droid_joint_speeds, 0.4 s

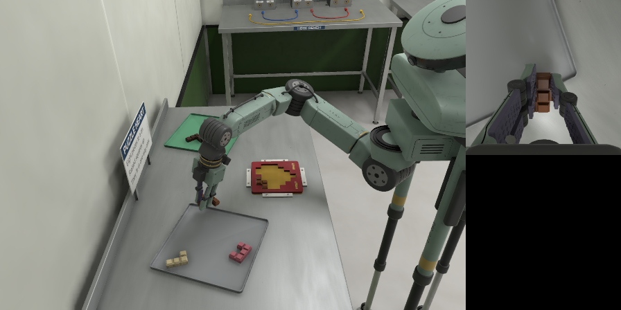R joints 49 108 -82 100 99 -85 4, 776 40 920, 24 2 -97, 75 -64 17, 18. Torso joints 589. Base. Camera 605 918 1712, 6 -81 -58, -100 -4 -5

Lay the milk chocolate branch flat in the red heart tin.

[0.63, -0.07, 0.32, 0.77, -0.28, 0.06, 1.64, 0.87, 0.000, 0.000, 0.000, 0.000]
